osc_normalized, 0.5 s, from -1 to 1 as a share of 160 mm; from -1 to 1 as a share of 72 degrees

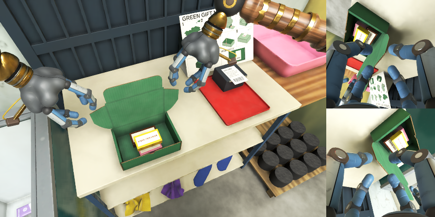R 758 -170 1046, 3 46 -88, 2 88 47, 52, tips 0 -36 178, 36 0 179, 0 35 179, -35 0 178. L 819 173 1045, -12 -46 -88, 38 80 -46, 51, tips 0 35 179, 36 0 179, 0 -36 179, -36 0 179. Base. Camera 362 152 1530, 53 -32 -78, -53 -85 0

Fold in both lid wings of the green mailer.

[-0.029, 0.120, -0.305, 0.002, -0.002, -0.003, 0.47, 0.000, 0.000, 0.000, 0.000, 0.000, 0.000, 0.000, 0.000, 0.000, 0.000, 0.000, 0.000, -0.050, -0.120, -0.307, 0.005, -0.004, -0.009, 0.47, 0.000, 0.000, 0.000, 0.000, 0.000, 0.000, 0.000, 0.000, 0.000, 0.000, 0.000, 0.000, 0.000, 0.000, 0.000]
